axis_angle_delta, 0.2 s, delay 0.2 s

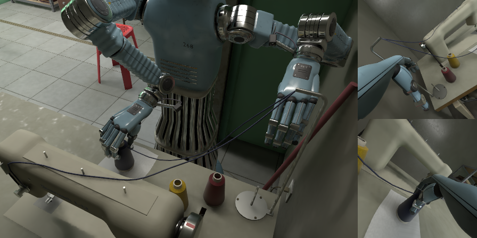R 456 -22 81, 22 -9 -97, 95 -21 24, 45, tips 16 57 128, 25 117 127, 6 120 127, -11 114 122, -28 116 106. L 337 380 260, 0 0 -100, -100 0 0, 108, tips 16 -23 126, 25 -155 127, 6 -155 127, -11 -156 122, -28 -156 103. Camera 861 355 701, -67 -31 -68, -43 90 1

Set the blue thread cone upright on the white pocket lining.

right position: -0.1 0.0 -0.6; rotation: 0.65 -0.44 0.61 0.1; gripper: 3.0; thumb: 0.0 0.5 0.0; index: -0.1 -0.5 -0.1; middle: 0.0 -0.4 0.0; ring: 0.0 -0.1 0.0; little: 0.0 0.0 0.0
left position: 0.0 0.0 0.0
